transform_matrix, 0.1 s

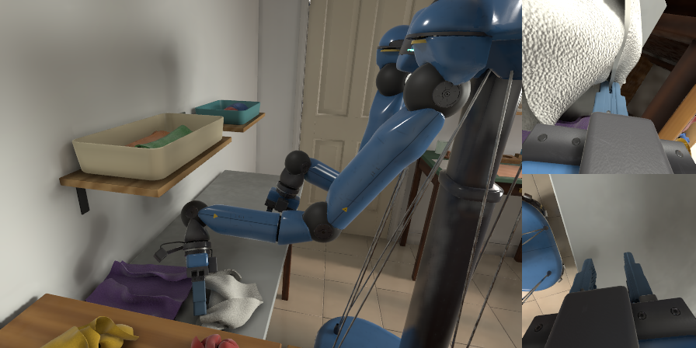R 417 80 91, 28 13 -95, 96 4 29, 41. L 527 384 33, -27 58 -77, -31 70 64, 2. Base. Camera 280 887 577, 20 -92 -35, -97 -22 2
right matrix: -0.073 0.956 0.285 0.417 0.990 0.036 0.134 0.080 0.117 0.292 -0.949 0.091; gripper: 0.041
left matrix: -0.912 -0.313 -0.266 0.527 -0.411 0.701 0.582 0.384 0.005 0.640 -0.768 0.033; gripper: 0.002
base: 0.000 0.000 0.000

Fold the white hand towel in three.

right matrix: -0.073 0.956 0.285 0.418 0.990 0.036 0.134 0.080 0.117 0.292 -0.949 0.091
left matrix: -0.910 -0.322 -0.262 0.527 -0.415 0.705 0.575 0.384 -0.001 0.632 -0.775 0.034; gripper: 0.000
